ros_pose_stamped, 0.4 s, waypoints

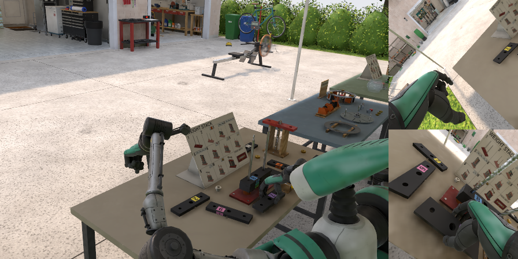R 593 -332 33, -1 3 -100, 94 33 0, 50, tips 16 14 125, 21 80 126, 3 78 125, -12 77 122, -27 85 110. L 539 338 363, 0 1 -100, -100 0 0, 52, tips 15 -1 125, 15 -92 125, 6 -44 74, -10 -40 66, -22 -39 60. Base. Camera -322 792 907, 75 -55 -37, -58 -82 5
right_pose: {position: {x: 0.5934, y: -0.3318, z: 0.0329}, orientation: {x: -0.578, y: -0.816, z: -0.010, w: 0.011}}
right_gripper: {position: 0.0498}
right_thumb: {thumb_x: 0.0161, thumb_y: 0.0141, thumb_z: 0.1246}
right_index: {index_x: 0.0210, index_y: 0.0796, index_z: 0.1258}
right_middle: {middle_x: 0.0035, middle_y: 0.0783, middle_z: 0.1255}
right_ring: {ring_x: -0.0124, ring_y: 0.0767, ring_z: 0.1217}
right_little: {little_x: -0.0274, little_y: 0.0850, little_z: 0.1096}
left_pose: {position: {x: 0.5393, y: 0.3377, z: 0.3631}, orientation: {x: -0.706, y: 0.709, z: 0.004, w: 0.002}}
left_gripper: {position: 0.0517}
left_thumb: {thumb_x: 0.0149, thumb_y: -0.0011, thumb_z: 0.1245}
left_index: {index_x: 0.0151, index_y: -0.0921, index_z: 0.1255}
left_middle: {middle_x: 0.0062, middle_y: -0.0436, middle_z: 0.0741}
left_ring: {ring_x: -0.0101, ring_y: -0.0402, ring_z: 0.0657}
left_little: {little_x: -0.0215, little_y: -0.0388, little_z: 0.0596}
base: {forward: 0.0000, left: 0.0000, turn_left: 0.000}

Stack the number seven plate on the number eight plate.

right_pose: {position: {x: 0.5917, y: -0.3306, z: 0.0389}, orientation: {x: -0.579, y: -0.816, z: -0.012, w: 0.007}}
right_gripper: {position: 0.0352}
right_thumb: {thumb_x: 0.0161, thumb_y: 0.0531, thumb_z: 0.1136}
right_index: {index_x: 0.0205, index_y: 0.0567, index_z: 0.1213}
right_middle: {middle_x: 0.0039, middle_y: 0.0658, middle_z: 0.1223}
right_ring: {ring_x: -0.0126, ring_y: 0.0712, ring_z: 0.1208}
right_little: {little_x: -0.0274, little_y: 0.0840, little_z: 0.1095}
left_pose: {position: {x: 0.5381, y: 0.3384, z: 0.3631}, orientation: {x: -0.705, y: 0.709, z: 0.005, w: 0.003}}
left_thumb: {thumb_x: 0.0150, thumb_y: 0.0004, thumb_z: 0.1245}
left_index: {index_x: 0.0150, index_y: -0.0921, index_z: 0.1255}
left_middle: {middle_x: 0.0062, middle_y: -0.0436, middle_z: 0.0742}
left_ring: {ring_x: -0.0101, ring_y: -0.0403, ring_z: 0.0658}
left_little: {little_x: -0.0213, little_y: -0.0388, little_z: 0.0597}
base: {forward: -0.0001, left: 0.0000, turn_left: 0.000}
